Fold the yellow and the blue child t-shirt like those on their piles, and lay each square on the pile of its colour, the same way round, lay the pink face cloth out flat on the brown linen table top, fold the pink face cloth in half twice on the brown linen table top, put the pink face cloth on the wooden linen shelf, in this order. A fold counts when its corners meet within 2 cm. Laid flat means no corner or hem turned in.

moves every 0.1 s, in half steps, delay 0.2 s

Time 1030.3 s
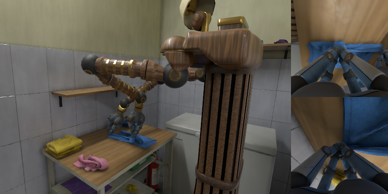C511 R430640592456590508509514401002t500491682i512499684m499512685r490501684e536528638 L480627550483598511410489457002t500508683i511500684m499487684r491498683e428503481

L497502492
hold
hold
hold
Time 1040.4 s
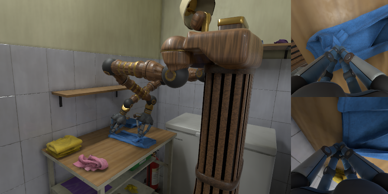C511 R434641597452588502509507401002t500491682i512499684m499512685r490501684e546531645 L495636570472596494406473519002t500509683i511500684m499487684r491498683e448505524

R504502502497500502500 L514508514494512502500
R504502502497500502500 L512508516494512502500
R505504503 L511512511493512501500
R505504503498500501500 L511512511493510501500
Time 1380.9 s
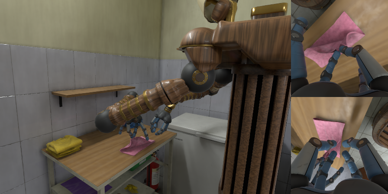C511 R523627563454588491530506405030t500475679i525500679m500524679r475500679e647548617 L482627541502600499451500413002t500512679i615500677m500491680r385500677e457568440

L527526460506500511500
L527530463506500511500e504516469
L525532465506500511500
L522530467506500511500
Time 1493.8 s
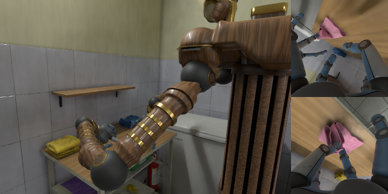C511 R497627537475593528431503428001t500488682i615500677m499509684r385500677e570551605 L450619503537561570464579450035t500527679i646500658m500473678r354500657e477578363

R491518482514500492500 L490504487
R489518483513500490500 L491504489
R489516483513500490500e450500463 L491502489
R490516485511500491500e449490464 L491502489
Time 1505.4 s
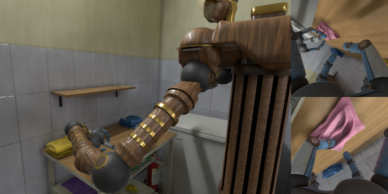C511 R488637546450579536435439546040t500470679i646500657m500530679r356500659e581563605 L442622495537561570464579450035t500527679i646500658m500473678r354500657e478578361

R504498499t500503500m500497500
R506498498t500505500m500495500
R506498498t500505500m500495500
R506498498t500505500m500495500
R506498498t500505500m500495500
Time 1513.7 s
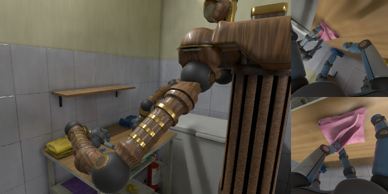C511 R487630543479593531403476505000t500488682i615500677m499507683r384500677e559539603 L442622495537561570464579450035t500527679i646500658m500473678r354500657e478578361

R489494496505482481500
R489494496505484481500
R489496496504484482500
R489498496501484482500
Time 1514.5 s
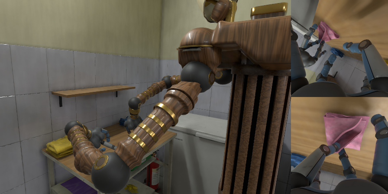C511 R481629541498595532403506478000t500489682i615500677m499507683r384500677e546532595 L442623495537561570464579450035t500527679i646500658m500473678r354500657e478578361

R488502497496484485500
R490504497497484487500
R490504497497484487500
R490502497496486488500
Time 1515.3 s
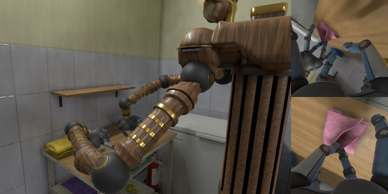C511 R476631540513595527414524456000t500489682i615500677m499507683r384500677e540532588 L442622495537561570464579450035t500527679i646500658m500473678r354500657e478578361

R496504498498492491500
R497502500
R501498502500498500500
hold
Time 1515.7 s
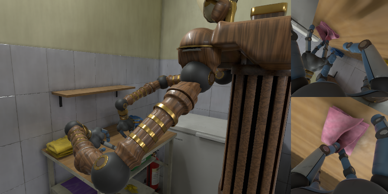C511 R474632539518595527419530449000t500489682i615500677m498507683r384500677e537533585 L442623495537561570464579450035t500527679i646500658m500473678r354500657e478578361

hold
R499502498500500497500
R496504498498498494500
R495506497497496492500
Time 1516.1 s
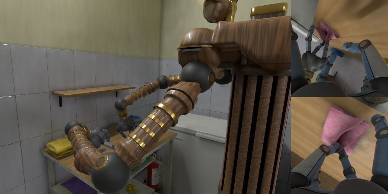C511 R474632539517595527419530449000t500489682i615500677m498507683r384500677e537533584 L442622495537561570464579450035t500527679i646500658m500473678r354500657e478578361

R493506498498496491500
R492508496498496491500
R492508496498494491500
R492508496500494490500
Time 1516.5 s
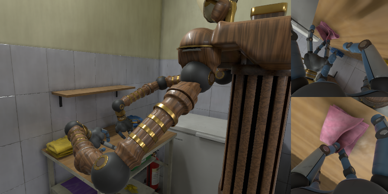C511 R472634539523594526423534446000t500489682i615500677m498507683r384500677e534535581 L442623495537561570464579450035t500527679i646500658m500473678r354500657e478578361

R490508497500496490500
R489510496498494491500
R490510497497494490500
R492510496498494488500e476506460
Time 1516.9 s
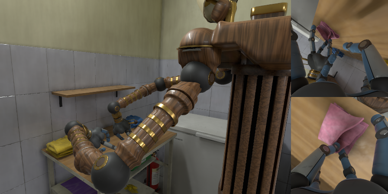C511 R470636538529592526428539443000t500489682i615500677m498507683r384500677e530537575 L442622495537561570464579450035t500527679i646500658m500473678r354500657e478578361

R492508496500496490500
R492506496499496493500 L503498500
R493506498497496492500
R494506499498496494500
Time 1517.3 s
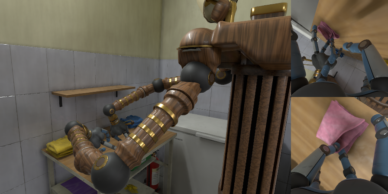C511 R468638537536590526434544440000t500489682i615500677m498507683r384500677e526538568 L442623495537561570464579450035t500527679i646500658m500473678r354500657e478578361

R496504498499496496500
R499502498500498497500
hold
hold
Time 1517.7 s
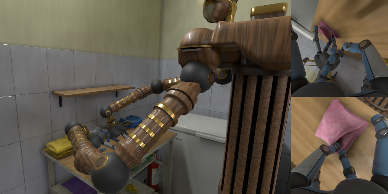C511 R466640536540588526438547437000t500489682i615500677m498507683r384500677e525540563 L442623495537561570464579450035t500527679i646500658m500473678r354500657e478578361

R504498499
hold
hold
hold
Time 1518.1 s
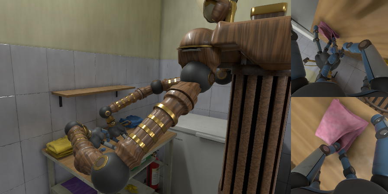C511 R466640536540588526438547437000t500489682i615500677m498507683r384500677e525540563 L442623495537561570464579450035t500527679i646500658m500473678r354500657e478578361

hold
R501498502 L503498498
Rt500511493i506500497m502486493r494500497 L502496493
R500498500t500498497i517500491m502500497r483500491 L503496490
R498496497t500488499i523500487m502513497r477500487 L503494490
R495494494t500489498i520500487m502518499r479500487 L501494489e495490497
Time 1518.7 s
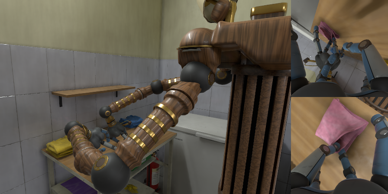C511 R466640536540588526438547437000t500488682i618500676m498507683r382500676e524540563 L442622494537561570464579450035t500527679i646500658m500473678r354500657e479578360

R495494491t500489498i516500488m501523499r486500489 L500496487e495490497
R494494489t500497498i510500492m500510499 L500496487e499496498
R493494488m500502498r495500496 L503494488
R490492485t500501500m500497499r497500497 L502494486
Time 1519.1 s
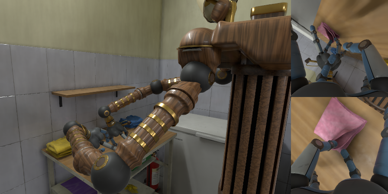C511 R464639535540588526438547437029t500476679i642500661m500524680r360500663e523539561 L442622491537561570464579450035t500527679i646500658m500473678r354500657e479576358

R491490482 L502496486
R491486482r495500496 L501494489
R492482483500500500500r491500492 L501494489
R493478485r491500492 L501494489
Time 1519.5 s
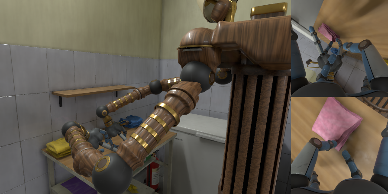C511 R461637531540588526438547438027t500477679i646500658m500523679r361500664e521539557 L442621488537561570464579450035t500527679i646500658m500473678r354500657e481576356

R496472488r495500496 L501496489
R499466493 L503496490
R505464496e494480499 L502496493
R507476499 L503496498
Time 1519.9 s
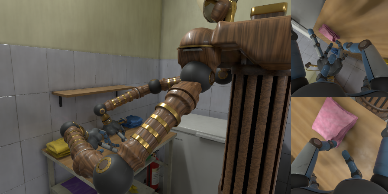C511 R459632528540588526438547437027t500477679i646500658m500523679r354500657e520536555 L441620485537561570464579450035t500527679i646500658m500473678r354500657e482576355

hold
R503498500
hold
hold
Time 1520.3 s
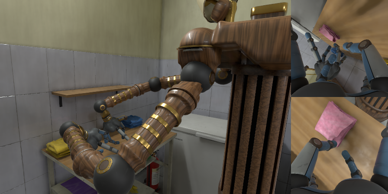C511 R460628528540588526438547437027t500477679i646500658m500523679r354500657e520534556 L441620485537561570464579450035t500527679i646500658m500473678r354500657e482576354

hold
hold
L504496502
hold
hold
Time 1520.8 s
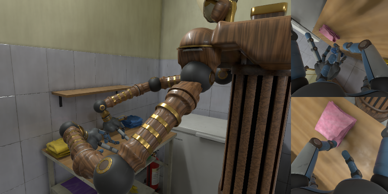C511 R460628528540588526438547437027t500477679i646500658m500523679r354500657e520534556 L441620485537561570464579450035t500527679i646500658m500473678r354500657e482576354

hold
R512492508498498501500t500494500m500506500 L506500508497500500500
R519488518497498505500t500488500m500512500 L511502517496502501500
R524484524495498507500 L513504523494502502500
R528484526494498505500t500494500 L514504524494502502500
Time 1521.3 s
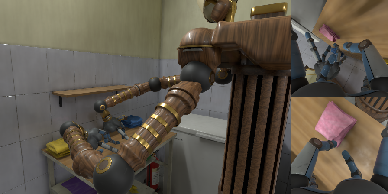C511 R461628529539588526438546437032t500474679i646500658m500525678r354500657e522533561 L442620486537562569464578449035t500527679i646500658m500473678r354500657e480575356

R528482526494498505500 L515504526492502503500e475488520
R530480528495496507500 L515506526492502503500e472484522
R534480530493496508500 L515506529492504503500
R537482534493498508500e539484559 L516506533492504503500
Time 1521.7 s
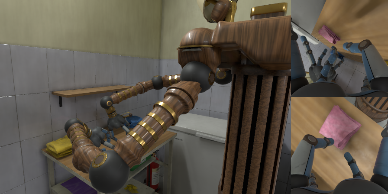C511 R466624534534591523437540434050t500465679i646500658m500535679r354500657e529531574 L445622491537566565462575446035t500527679i646500658m500473678r354500657e476573359

R539482536493498508500 L517506535494502502500
R540482537491496507500 L517508535496500501500
R540486537491496507500 L520508535496500501500
R541488539492496509500 L520508538
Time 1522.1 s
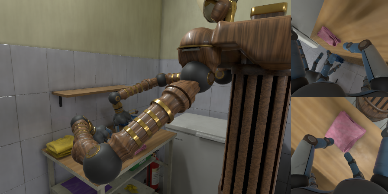C511 R474621542527594519436533430050t500465679i646500658m500535679r354500657e539527588 L447624498538570561460572443035t500527679i646500658m500473678r354500657e471572365

R543492538492496509500e555494553 L520508538497502502500e479498532
R544496539493496508500e557494549 L520508538497502502500e478496533
R544498539493496508500e559498545 L519510536496500501500e482498535
R545498538493496508500e563502544 L519510536496500501500e485502535
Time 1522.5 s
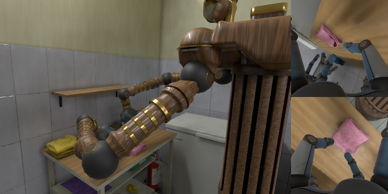C511 R482619550519597514437523426050t500465679i646500658m500535679r354500657e552526601 L451626507538572559458570442035t500527679i646500658m500473678r354500657e467572371

R545498538493496508500e564502542 L520508538e483502536
R545500538493496508500e563502537 L519508536498502501500
R544500536492498506500 L519508536497502502500
R543498535492498506500 L519508536497500502500
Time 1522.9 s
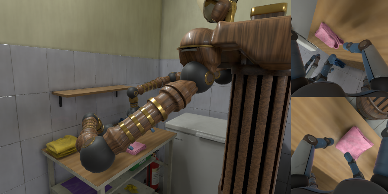C511 R491619558513599510438516423050t500465679i646500658m500535679r354500657e567525611 L455629515538573557458568440035t500527679i646500658m500473678r354500657e464572378

R540498535493496508500 L519508534497500502500
R539498533495496507500 L516506530
R539500530495498507500 L515506529498500501500
R538500529495498507500e559498520 L514508527497500500500
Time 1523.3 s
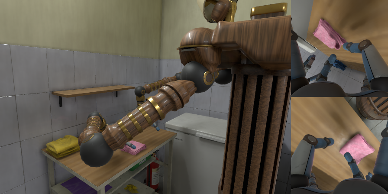C511 R500619566507600505440508421050t500465679i646500658m500535679r354500657e583527618 L458631523538575554456566439035t500527679i646500658m500473678r354500657e462573385

R534498527497498505500 L515506526497502500500
R531498524495498504500 L514504524498502501500
R528500519495498504500 L512504521498500501500
R524498517498498504500 L508504517
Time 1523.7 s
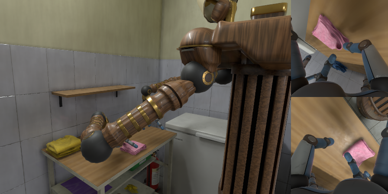C511 R507619572502600502441503419050t500465679i646500658m500535679r354500657e595526622 L461633529538576553456565438035t500527679i646500658m500473678r354500657e460573391

R515498509498498501500 L505502509
hold
R500498497500500500500
hold
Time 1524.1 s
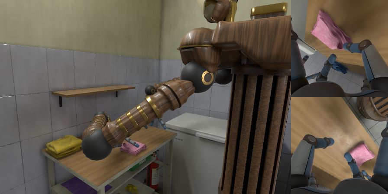C511 R511619575500600500442500418050t500465679i646500658m500535679r354500657e601527623 L463634532538577552456564438035t500527679i646500658m500473678r354500657e460573394

hold
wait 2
L500498497
hold
hold
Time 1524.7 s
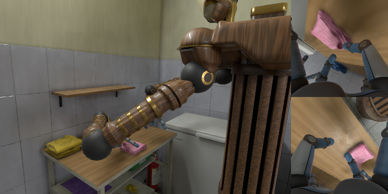C511 R511619575500600500442500418050t500465679i646500658m500535679r354500657e601527623 L462634532538576552456564438035t500527679i646500658m500473678r354500657e460573393

hold
L504500502
L507502505e494496512
L509504508
L510504510500500503500
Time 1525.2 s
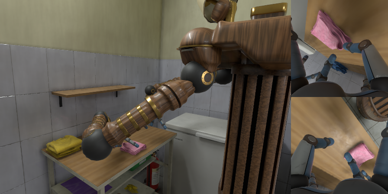C511 R511619575500600500442500418050t500465679i646500658m500535679r354500657e601527623 L463634532538576552456565438035t500527679i646500658m500473678r354500657e459573394

L511504511
L513502513
L511504514
L510504513
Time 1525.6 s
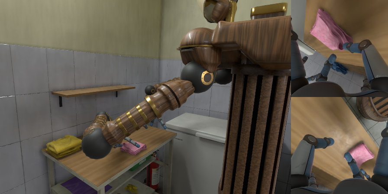C511 R511619575500600500442500418050t500465679i646500658m500535679r354500657e601527623 L464635535537577552455564437035t500527679i646500658m500473678r354500657e459573396

L511502511
L513500513
L513500513
L511500514
